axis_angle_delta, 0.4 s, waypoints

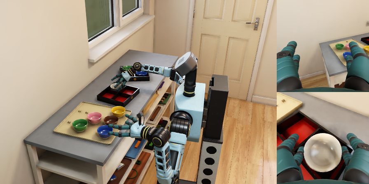R 633 -446 885, 72 39 -58, 47 -88 0, 107, tips 18 -61 131, 19 61 131, -19 54 134, -19 -54 134. L 342 379 1131, 94 -32 -7, -33 -93 -14, 112, tips 19 66 131, 19 -66 131, -19 -66 131, -19 66 131. Base. Camera -5 1436 1928, 21 -85 -49, -97 -24 0

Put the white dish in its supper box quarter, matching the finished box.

right position: 0.1 0.0 -0.2; rotation: 0.65 0.74 0.16 0.1; index: 0.0 0.0 0.0; middle: 0.0 0.5 -0.2; ring: 0.0 -0.3 -0.2
left position: 0.1 0.0 0.0
base: 0.0 0.0 0.0
